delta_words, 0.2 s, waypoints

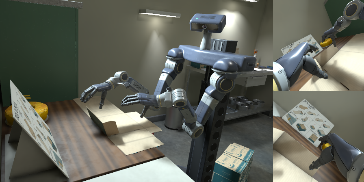R -200 418 1074, -36 86 -35, -62 -50 -60, 96, tips 15 -12 123, 21 104 125, 4 106 125, -12 107 122, -28 104 102. L 14 400 997, -58 79 22, 81 58 4, 96, tips 15 12 123, 21 -105 125, 4 -107 126, -12 -107 122, -28 -104 102. Base. Camera 1358, 2 29 96, 100 -8 0

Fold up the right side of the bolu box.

R down 16t500500500i500502500m500500500r500499500l500500500 L right 17 down 7 away 28 tipnear 3 cw 2 tipleft 2t500500500i500499500r500500500l500500501 B500500500
